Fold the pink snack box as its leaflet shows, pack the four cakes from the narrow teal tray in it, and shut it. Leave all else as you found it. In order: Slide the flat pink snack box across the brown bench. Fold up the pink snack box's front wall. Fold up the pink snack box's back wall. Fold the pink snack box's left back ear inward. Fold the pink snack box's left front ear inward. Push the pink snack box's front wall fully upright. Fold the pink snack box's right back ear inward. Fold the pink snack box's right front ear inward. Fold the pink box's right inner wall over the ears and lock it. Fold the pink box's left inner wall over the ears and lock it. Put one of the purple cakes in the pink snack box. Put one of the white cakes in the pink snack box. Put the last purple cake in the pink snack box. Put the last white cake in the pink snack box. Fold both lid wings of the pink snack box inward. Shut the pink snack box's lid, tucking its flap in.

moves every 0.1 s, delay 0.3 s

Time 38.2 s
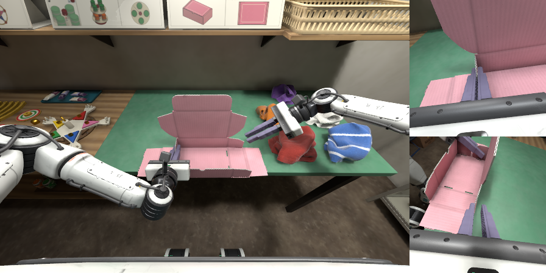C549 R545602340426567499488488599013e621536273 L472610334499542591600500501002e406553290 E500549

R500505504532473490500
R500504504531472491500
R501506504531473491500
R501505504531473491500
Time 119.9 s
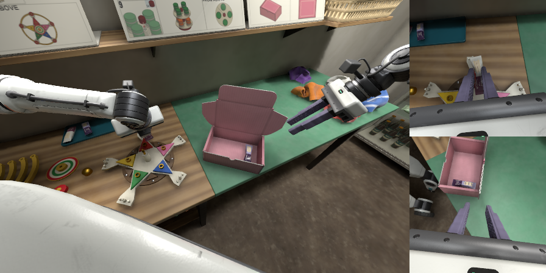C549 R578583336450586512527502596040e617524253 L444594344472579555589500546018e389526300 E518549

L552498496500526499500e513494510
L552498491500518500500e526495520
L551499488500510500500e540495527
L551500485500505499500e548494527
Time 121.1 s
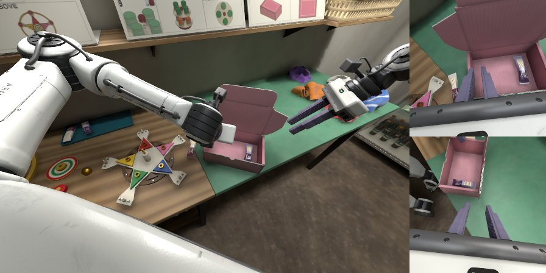C549 R578583336450586512528502596040e617524253 L513592335516579560596501474018e434523320 E518549

L520505497e516504498
hold
hold
hold
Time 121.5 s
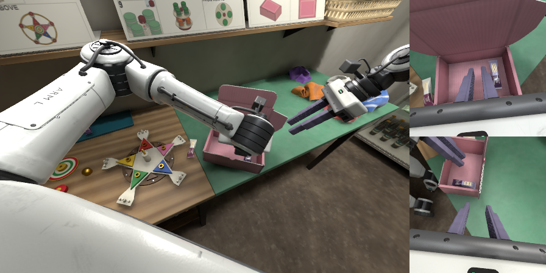C549 R578583336450586512528502596040e617524253 L534596331515579560596501474018e457526319 E518549

hold
L479494502492498501518
L457489503483495503500
L449491505481494503500e449492502
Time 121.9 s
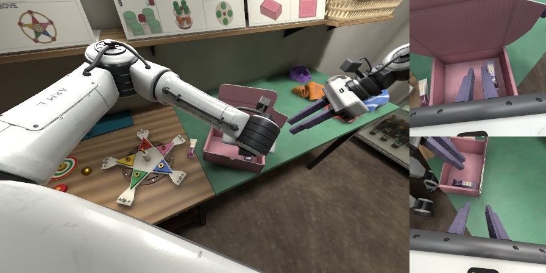C549 R578583336450586512528502596040e617524253 L535595330516579560596500473018e457525319 E518549

L449496506481494504500e449496499
L449499508481494504500e452501496
L449501508482494504500e455501493
L450506506484494504500
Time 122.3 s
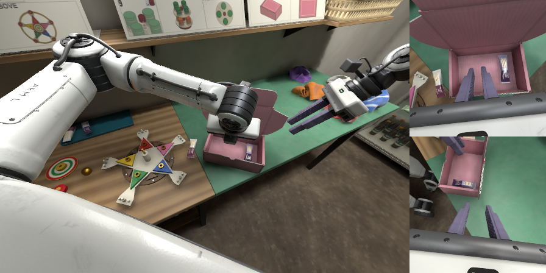C549 R578583336450586512527502596040e618524253 L521592332511589544598499479018e441523320 E518549

L454514504486495503500
L466528503490497502500
L479537502494498502500
L490526501
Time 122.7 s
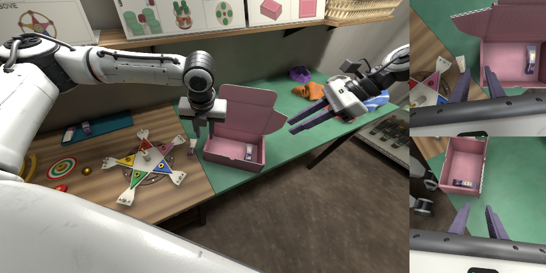C549 R578583336450586512527502596040e617524253 L498593335503598519599499488036e421524318 E518549

hold
hold
hold
L500511501
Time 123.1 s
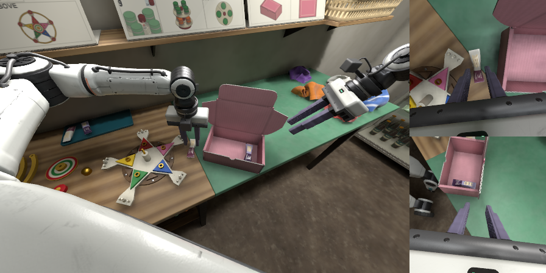C549 R578583336450586512528502596040e617524253 L487605335500600508600500491036e414531315 E518549

L499521502
L499522502
L500517501
L501509500e500502500
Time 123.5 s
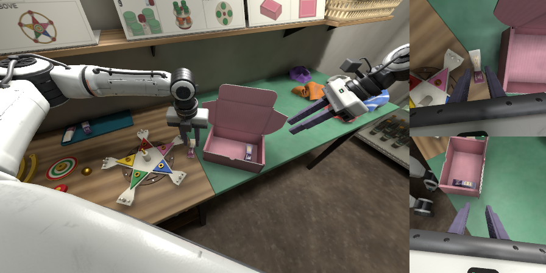C549 R578583336450586512528502596040e617524253 L487607336500600509600500491036e414532316 E518549

Le500498500
hold
L499501500500500500482
hold
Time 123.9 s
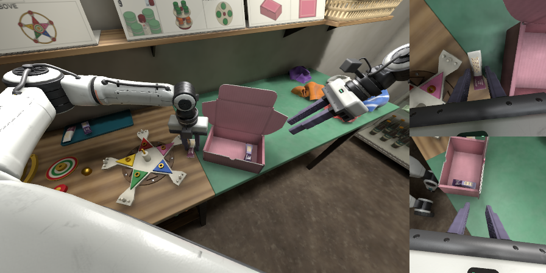C549 R578583336450586512528502596040e617524253 L487615336500600508600500491036e415535316 E518549

L500500500
hold
L500500500500500500497
hold
